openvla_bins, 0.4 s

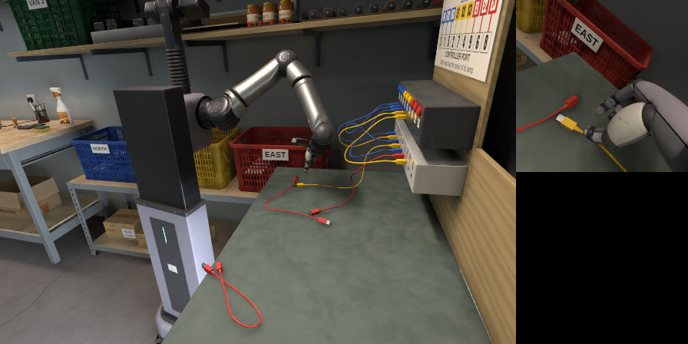R 182 -16 1121, -21 86 46, 19 -43 88, 11, tips 12 23 104, 13 55 105, 5 37 63, -9 34 55. Base. Camera 521, -7 -92 -39

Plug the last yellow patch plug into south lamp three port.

128 132 130 126 120 120 34 128 128 128 128 128 128 128 128 128 128 128 128 128 128 128
